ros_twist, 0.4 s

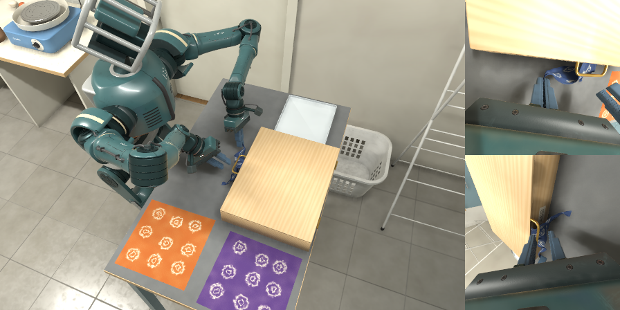R 359 -39 99, 58 27 -76, -68 -34 -64, 25. L 366 92 63, 21 -30 -93, -12 -95 28, 2. Base. Camera 708 -680 1091, -27 55 -79, 92 38 -5

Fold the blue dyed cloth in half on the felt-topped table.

right_twist: {linear: {x: -0.027, y: -0.035, z: 0.000}, angular: {x: -0.36, y: 0.15, z: 0.56}}
right_gripper: {position: 0.028}
left_twist: {linear: {x: 0.000, y: 0.000, z: 0.000}, angular: {x: 0.00, y: 0.00, z: 0.00}}
left_gripper: {position: 0.002}
cmd_vel: {linear: {x: 0.000, y: 0.000}, angular: {z: 0.000}}
